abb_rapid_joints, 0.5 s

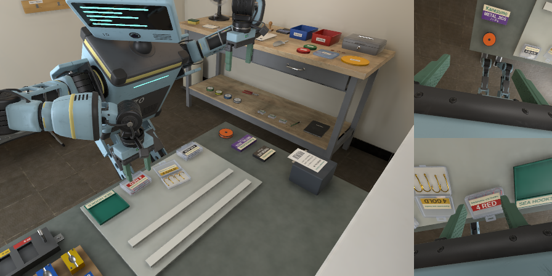R joints 150 58 -115 122 102 -81 60, 438 -265 86, 0 1 -100, 0 -100 -1, 60. L joints 154 45 -80 103 121 -114 66, 430 228 317, 0 0 -100, 0 -100 0, 110. Torso joints 317. Base. Camera 1045 -602 687, -56 60 -57, 72 69 2
T_ROB_R: MoveAbsJ [150.4,57.7,-114.5,122.2,102.2,-81.1,60.2], vmax, fine, tool0;
T_ROB_R: g_MoveTo 60.3;
T_ROB_L: MoveAbsJ [153.8,45.3,-80.3,102.8,120.6,-114.2,66.2], vmax, fine, tool0;
T_ROB_L: g_MoveTo 110.0;
Set_torso [316.9];
Set_base [0.0,0.0,0.0];

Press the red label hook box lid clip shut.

T_ROB_R: MoveAbsJ [147.0,60.7,-116.5,128.9,96.3,-78.0,64.6], vmax, fine, tool0;
Set_base [-0.1,0.0,0.0];
